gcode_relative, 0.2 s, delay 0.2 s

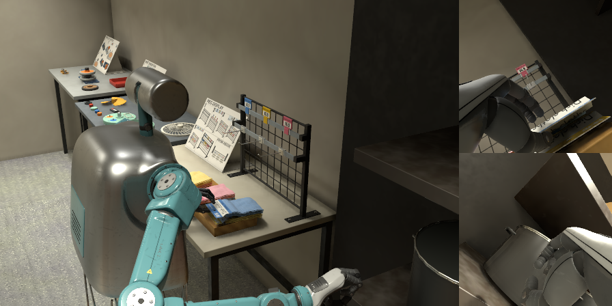R 378 -565 263, 81 -14 -57, 56 -10 82, 6, tips 18 32 107, 18 62 108, 6 43 74. L 401 299 89, 82 -30 -49, -50 3 -87, 26, tips 15 -25 124, 21 -65 125, 4 -67 125. Base. Camera -320 -1287 1005, 42 83 -37, 89 -46 0

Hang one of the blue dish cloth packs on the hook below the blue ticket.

T1 G91 G1 X0.0 Y0.0 Z0.0 A0.0 B0.0 C0.0 S5.5
T2 G91 G1 X-0.3 Y0.2 Z0.3 A0.2 B-0.3 C0.0 S0.0
T2 M100 (thumb) 0.3 -1.2 -0.1
T2 M100 (index) 0.0 1.4 0.0
T2 M100 (middle) 0.1 2.5 -0.2
